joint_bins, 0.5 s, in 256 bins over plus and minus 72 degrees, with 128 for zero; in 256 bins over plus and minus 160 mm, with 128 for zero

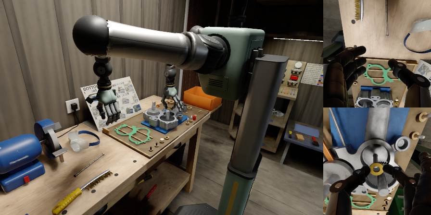R joints 102 22 -126 113 -58 1 -18, 429 -115 139, -4 -2 -100, -97 -26 4, 23, tips 0 -22 145, 23 84 143, 0 18 147, -23 82 143. L joints 113 66 -121 115 -77 4 -43, 451 371 232, -1 0 -100, 100 -1 -1, 42, tips 0 31 144, 23 -30 146, 0 -29 146, -23 -29 146. Torso joints 920. Base. Camera -198 833 632, 54 -74 -40, -80 -60 4

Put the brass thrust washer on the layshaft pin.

126 127 127 126 128 126 127 16 128 128 128 128 128 128 128 128 128 128 128 128 128 128 128 128 128 128 128 85 128 128 128 128 128 128 128 128 128 128 128 128 128 128 128 128
